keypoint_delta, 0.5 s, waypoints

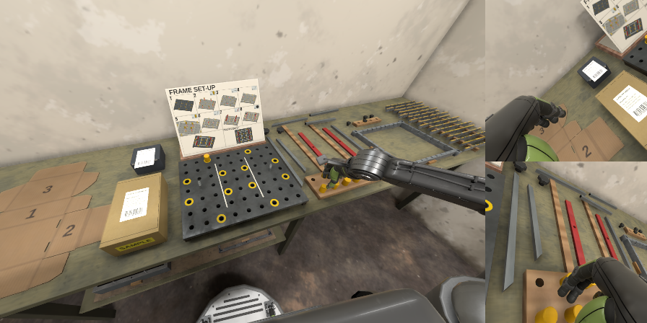R 323 482 381, -1 100 0, 26 0 97, 35, tips 14 22 124, 23 72 126, 6 72 125, -10 40 66, -22 39 60. L -472 211 120, 0 100 0, 18 0 -98, 96, tips 15 12 123, 21 -106 124, 4 -106 125, -13 -107 122, -28 -104 102. Base. Head -10 45. Camera 1390, 0 71 71, 100 0 0

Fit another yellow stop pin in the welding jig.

R502540500500500500500500500t500500500i500500500m500500500r500500500l500500500 L500500500 B500500500 E500500
